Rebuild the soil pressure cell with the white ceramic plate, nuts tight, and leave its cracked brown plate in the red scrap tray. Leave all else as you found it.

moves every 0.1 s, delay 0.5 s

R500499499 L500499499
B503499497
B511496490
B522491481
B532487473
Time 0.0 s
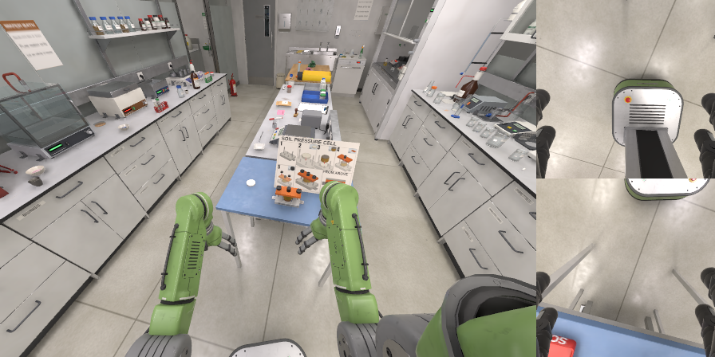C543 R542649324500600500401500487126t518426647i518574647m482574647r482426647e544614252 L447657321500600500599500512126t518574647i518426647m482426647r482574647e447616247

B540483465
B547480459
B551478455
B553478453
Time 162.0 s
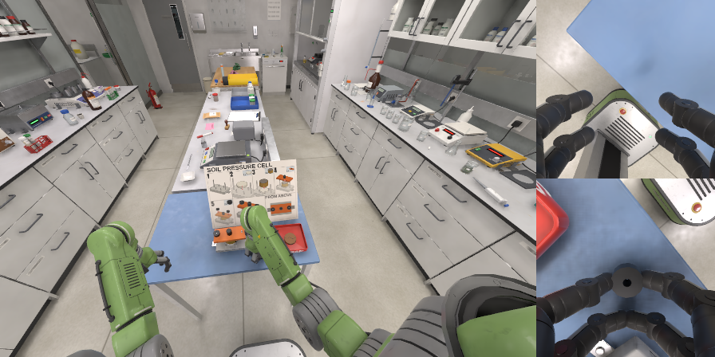C543 R486685333500600500445500417019t517484644i518519645m482505640r482496640e528636269 L395670306500600500562500579057t518536646i518463646m482464646r482536646e438624244

R489454512500510500500
R478457522500519500500
R469467532499526500500e473465536 Le500501501
R466479536500529500500e471468538
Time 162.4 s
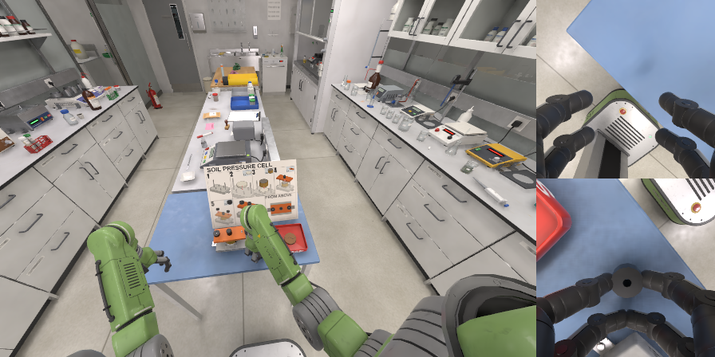C543 R486681332500600500445500417019t517484644i518519645m482505640r482496640e527634270 L395670306500600500562500579057t518536646i518463646m482464646r482536646e438624244

R471491531500525500500
R480501521501519501500
R491504510501510501500
R499505501501503501500
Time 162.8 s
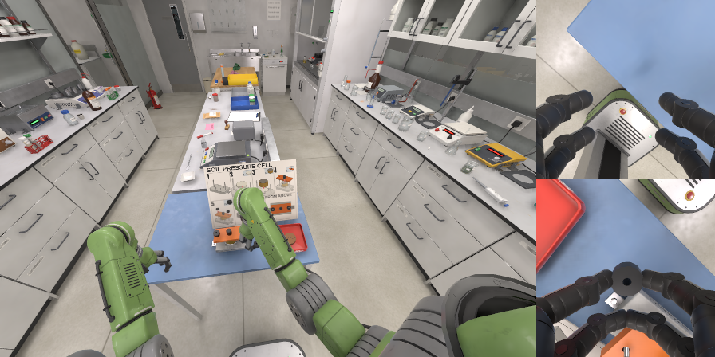C543 R479663340500600500429500430019t520484644i518519645m482505640r482496640e519622282 L394670306500600500562500579057t518536646i518463646m482464646r482536646e438624245

R502503498
hold
hold
hold
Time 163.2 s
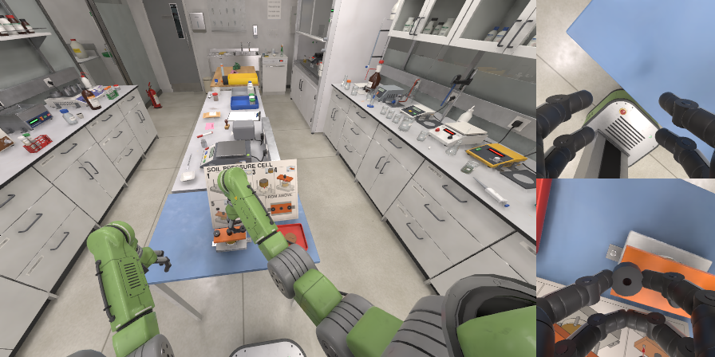C543 R468661351501600499410500457019t520484644i518519645m482505640r482496640e511616291 L395670305500600500562500579057t518536646i518463646m482464646r482536646e439624244

hold
hold
R501501500
R501502500
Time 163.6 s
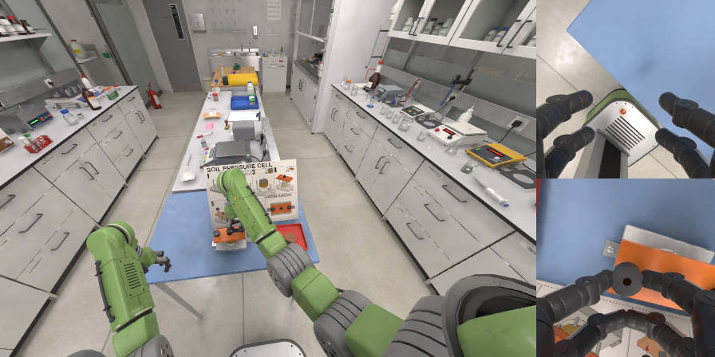C543 R468661352500600500410500457019t520484644i518519645m482505640r482496640e511617291 L395670306500600500562500579057t518536646i518463646m482464646r482536646e438624244

R501503500
R501504500
R501505499
R501505499
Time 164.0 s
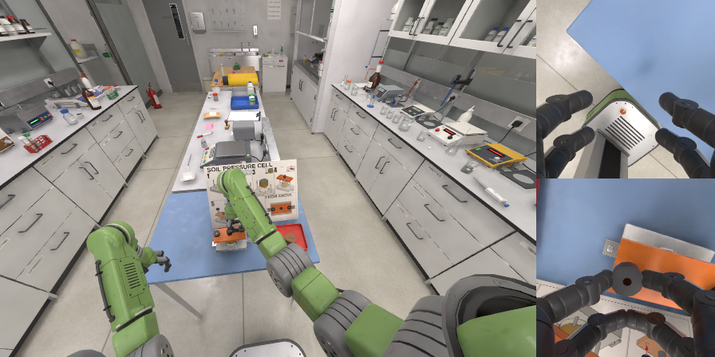C543 R468662352500600500410500457019t520484644i518519645m482505640r482496640e511617291 L395670305500600500562500579057t518536646i518463646m482464646r482536646e438624244

R501505499
R502504499
hold
hold
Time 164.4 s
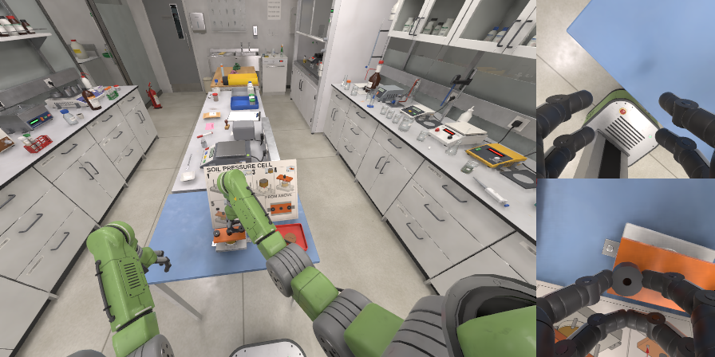C543 R468664352500600500410500457019t520484644i518519645m482505640r482496640e511618291 L395670305500600500562500579057t518536646i518463646m482464646r482536646e438624244

R505501500500524500500
R509501500500548500500
R511501498501557500500
R510500496501558500500
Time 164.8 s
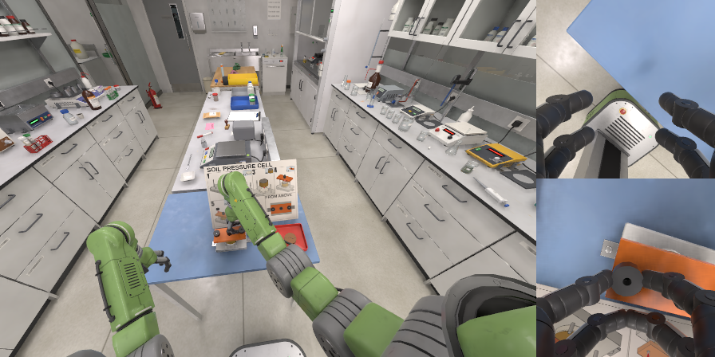C543 R467665352500600500410500457019t520484644i518519645m482505640r482496640e512619291 L395670306500600500562500579057t518536646i518463646m482464646r482536646e438624244

R509500494500558500500
R508500493500558500500
R507499492500558500500
R505499490500558500500
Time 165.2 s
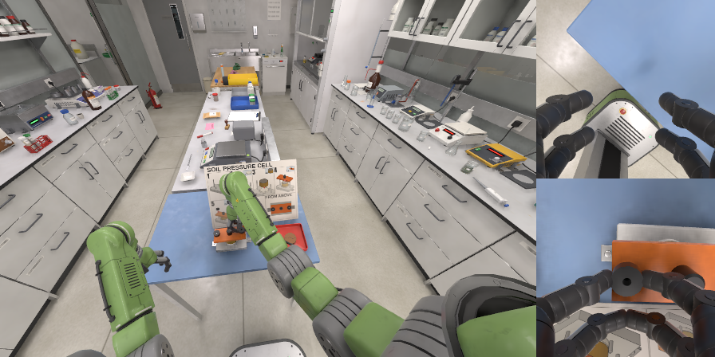C543 R469665352500600500400500501019t520484644i518519645m482505640r482496640e513621290 L395670306500600500562500579057t518536646i518463646m482464646r482536646e438624244

R503499490500558500500
R501498490500554500500t499533480i501451465m500466474r500534473
R500497493500535500500t500512495i500480492m500486493r500514493
R500496497500511500500t500499500i500500501m500499500r500500501
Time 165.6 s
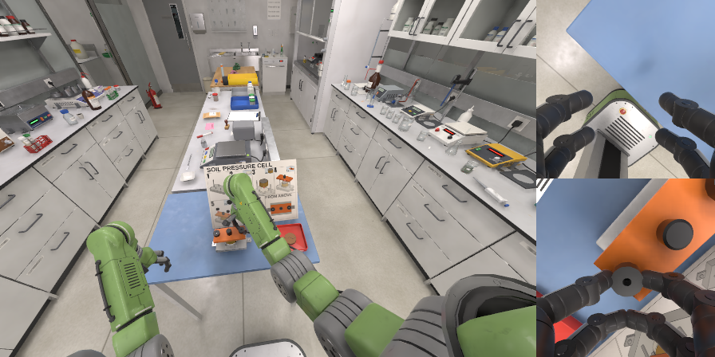C543 R473665350500600500436500577019t520484644i518519645m482505640r482496640e515625288 L395670305500600500562500579057t518536646i518463646m482464646r482536646e438624244

R501496503499480500500t500499500i500501500m500500499r500499500
R500496508499455500500t500499499m500501499r500499499
R499497509500443501500t500499499i500501499m500501499r500499499
R498499508500441501500t500499499
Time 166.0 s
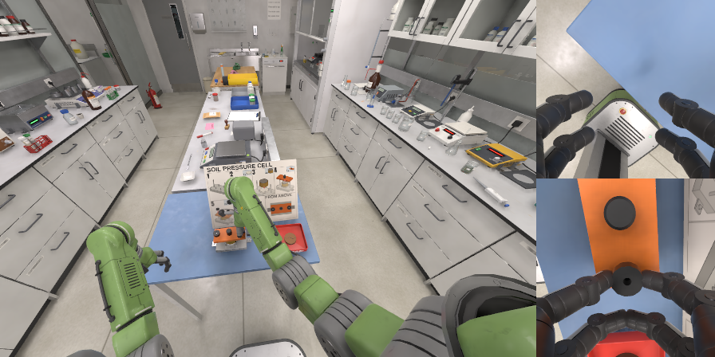C543 R474665346500600500512499599019t519484644i518519645m482505640r482496640e515628286 L395670305500600500562500579057t518536646i518463646m482464646r482536646e438624244

R497500507500442500500i500501500
R495499506500442500500i500499500
R493499503500442500500t500501500
R492499501501442500500t499495502i500500501m500509506r500492505
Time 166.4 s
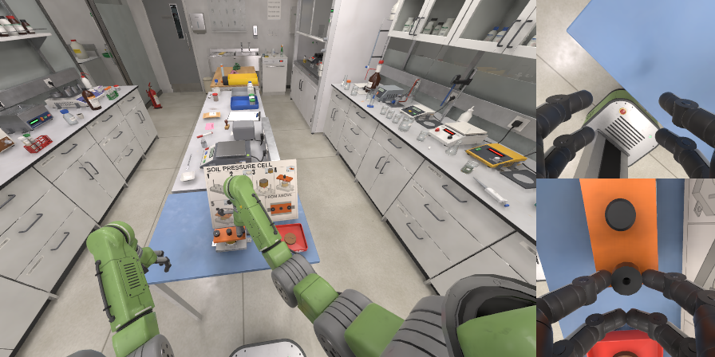C543 R473664349500600500462500593025t519480645i518521646m482508641r482493641e514625289 L395670306500600500562500579057t518536646i518463646m482464646r482536646e438624244

R492500499501442501500i500498501m500507506r500493505
R493501498500446500500i500497501r500494505
R497500498500466500500i500496501r500498502
Ri500495500
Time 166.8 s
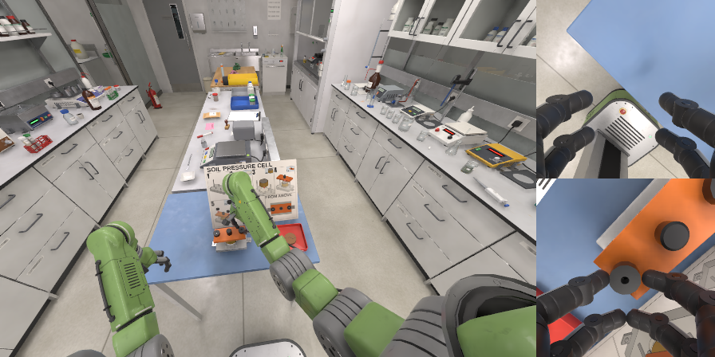C543 R470664352500600499405501530026t519479644i518521645m482508640r482492641e512621291 L395670305500600500562500579057t518536646i518463646m482464646r482536646e438624244

Rt500504499i500493497m500494498r500507497
R502500499500500500500t500520493i500471486m500473486r500528485
Rt500536482i500452466m500455467r500545466
Rt500541472i500444448m500453453r500546453
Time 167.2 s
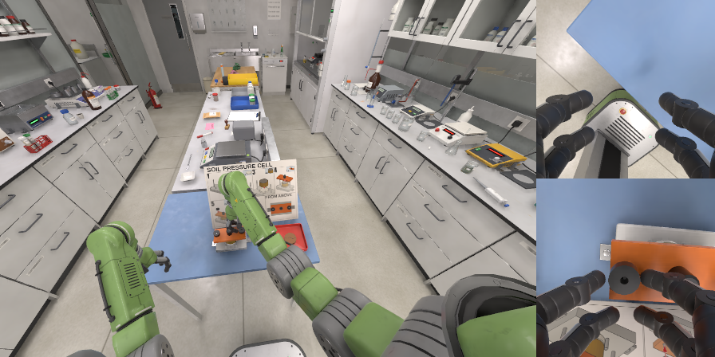C543 R467665352500600500408500462029t519475646i518520647m482515646r482485646e511619291 L395670305500600500562500579057t518536646i518463646m482464646r482536646e438624244

R504499500500511500500i500445448r500545455
R507499501500534500500t500541471i500444446m500453453r500546454
R509498500500551500500t500540472
R510498498500556500500
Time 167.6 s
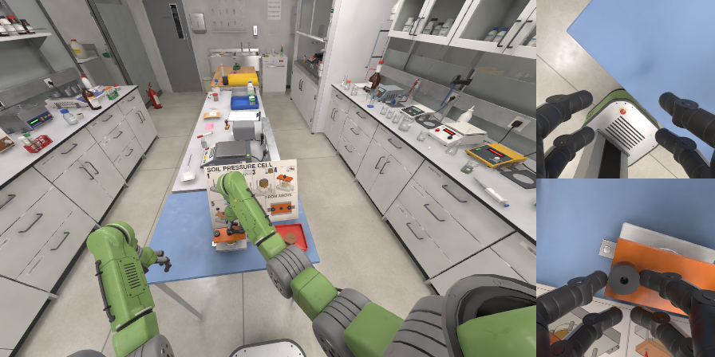C543 R467665352500600500409500458020t518481645i518517646m482506642r482495642e511619291 L395670306500600500562500579057t518536646i518463646m482464646r482536646e438624244

R510498497500557500500
R509498495500557500500
R508498493500557500500
R507499492500557500500
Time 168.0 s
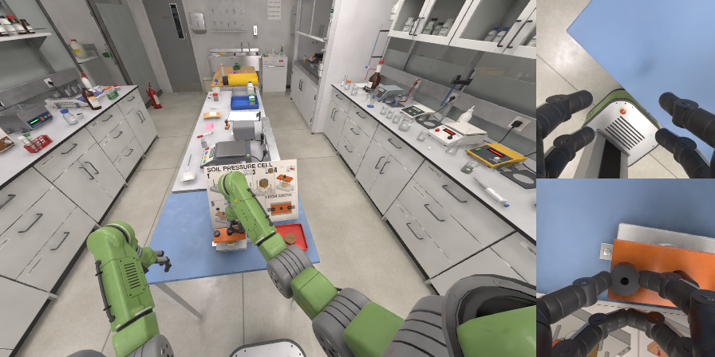C543 R469665352500600500401500489018t518482644i518517645m482505642r482496641e512621291 L395670305500600500562500579057t518536646i518463646m482464646r482536646e438624244

R505499491500558500500
R503498490500558500500
R502498491499547500500t500525488i500460477m500468479r500530479
R501498495499526500500t500502499i500495499m500496499r500504499
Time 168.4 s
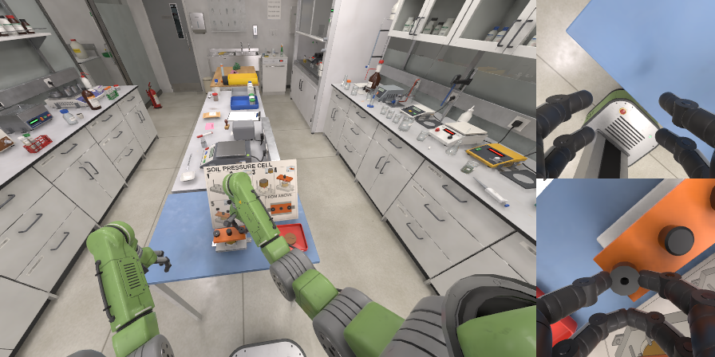C543 R473665350500600500435500576018t518482644i518517646m482505642r482497641e514625289 L395670305500600500562500579057t518536646i518463646m482464646r482536646e438624244

R501498499500498500500t500499500i500501500m500501500r500499500
R501498503500468500500t500499499
R500498506499449500500t500499499i500501499m500501499r500500499
R498498508499442500500t500498500i500500499r500499499
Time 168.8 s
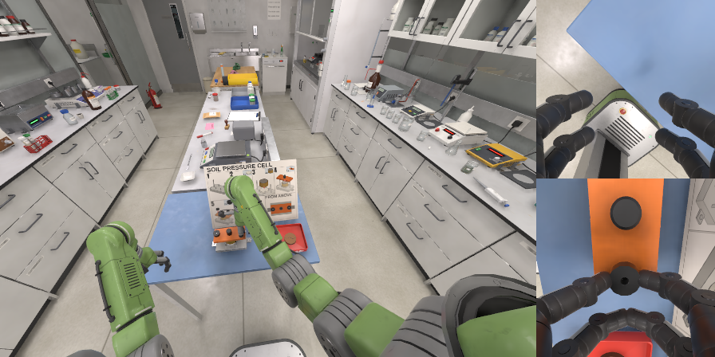C543 R474665347500600500510500599019t519482644i518517646m482505642r482496642e515628287 L395670305500600500562500579057t518536646i518463646m482464646r482536646e438624244

R496499507500442500500
R495499506500442500500t500500501e497488504 Le499501501
R494499504500442500500t500501500e498492503 Le501498500
R493498502501441501500t500502500
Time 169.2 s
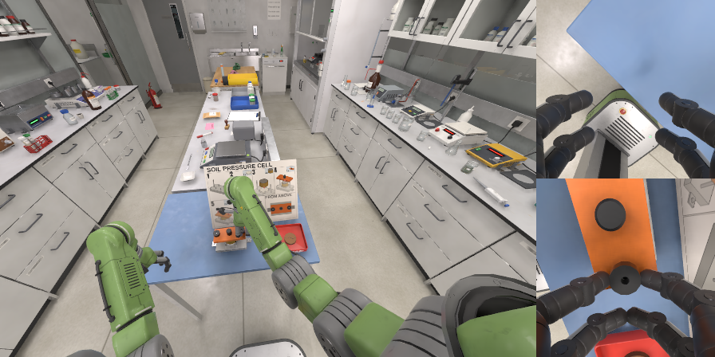C543 R473664348500600500485500599025t518480644i518520647m482508643r482494642e514626288 L395670305500600500562500579057t518536646i518463646m482464646r482536646e438624244

R493500500500442501500t500496502i500497501m500506504r500493505
R493500499500442500500
R494501498500453500500i500501501m500506503r500493504
R498501498500476500500t500516495i500477490m500479490r500520490
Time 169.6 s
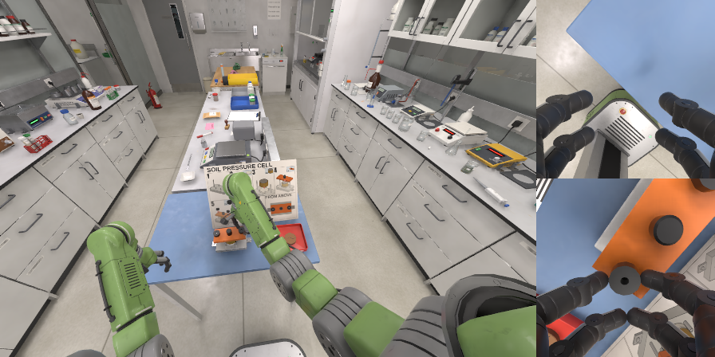C543 R471665351501600499415501552026t518479644i518520646m482508643r482493642e513623290 L395671306500600500562500579057t518536646i518463646m482464646r482536646e438625244

Rt500535482i500455469m500457468r500543468
Rt500543470i500445448m500450448r500550448
R502498499t500540471m500455453r500545454
R503498500501511500500t500541471i500445449m500454454r500546454
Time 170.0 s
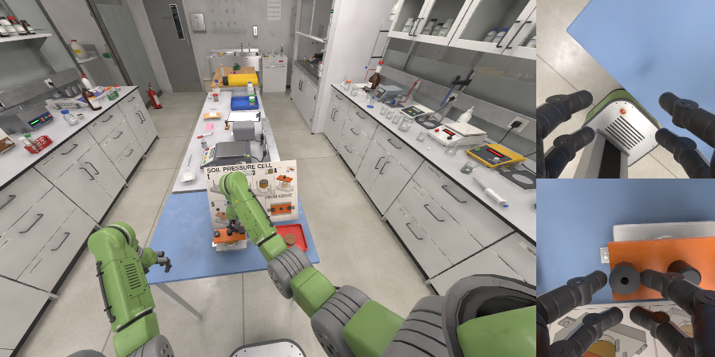C543 R467666352500600500407500463029t519475646i518520647m482514646r482486646e511620291 L395671305500600500562500579057t518536646i518463646m482464646r482536646e438625244

R506497500501533500500t500540472i500444449r500546455
R509497500500550500500
R509497499500556500500
R509497497500558500500
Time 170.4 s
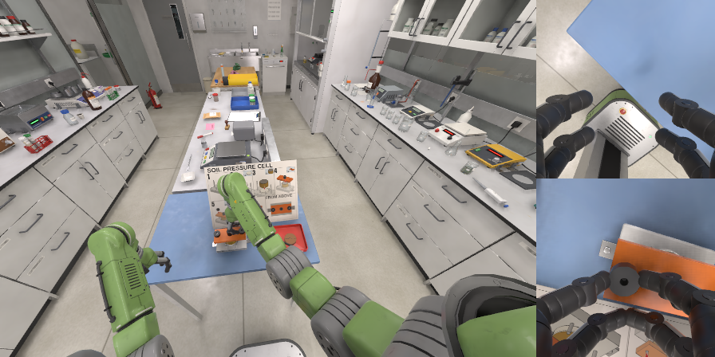C543 R467666352500600500409500458019t519482644i518517645m482504641r482496641e512621290 L395671305500600500562500579057t518536646i518463646m482464646r482536646e438625244

R509497495500558500500
R508498494500557500500
R506498492500557500500
R505498491500557500500
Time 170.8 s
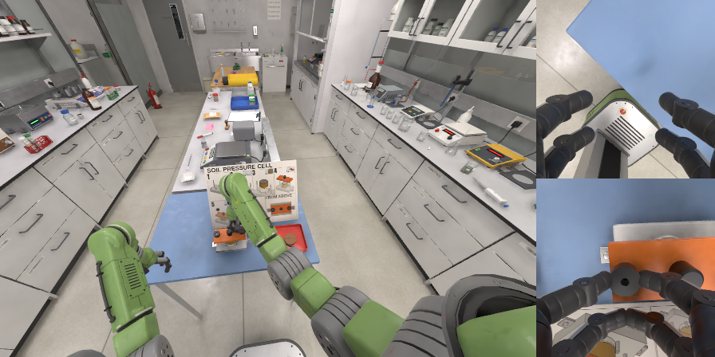C543 R470666352500600500401500510019t519483644i518517645m482504641r482496641e513623290 L395671305500600500562500579057t518536646i518463646m482464646r482536646e438625244

R503498491500557500500
R501497492500547500500t500525488i500461478m500469479r500531479
R501497495500527501500t500503499i500495499m500496499r500504499
R501497500500499501500t500499500i500501500m500501500r500499500
